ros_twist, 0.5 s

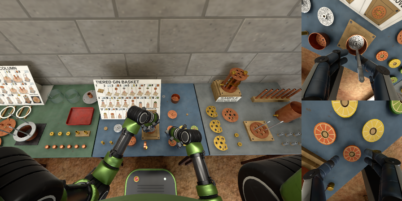R 343 -142 47, -1 -1 -100, -70 -72 1, 60, tips 0 -39 145, 12 38 147, -12 38 147. L 399 2 124, -2 3 -100, 43 -90 -4, 17, tips 0 17 145, 12 -16 147, -12 -17 147. Base. Head 0 58. Camera 102 -1 912, 53 0 -85, 0 -100 0

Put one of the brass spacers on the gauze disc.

right_twist: {linear: {x: -0.001, y: 0.000, z: 0.000}, angular: {x: 0.00, y: 0.00, z: 0.00}}
right_gripper: {position: 0.061}
right_thumb: {thumb_x: 0.000, thumb_y: 0.000, thumb_z: 0.000}
right_index: {index_x: 0.000, index_y: 0.000, index_z: 0.000}
right_middle: {middle_x: 0.000, middle_y: 0.000, middle_z: 0.000}
left_twist: {linear: {x: -0.046, y: 0.215, z: -0.034}, angular: {x: 0.02, y: 0.00, z: 0.00}}
left_gripper: {position: 0.019}
left_thumb: {thumb_x: 0.000, thumb_y: 0.000, thumb_z: 0.000}
left_index: {index_x: 0.000, index_y: 0.000, index_z: 0.000}
left_middle: {middle_x: 0.000, middle_y: 0.000, middle_z: 0.000}
cmd_vel: {linear: {x: 0.000, y: 0.000}, angular: {z: 0.000}}
head: {pan: 0.00, tilt: 0.00}
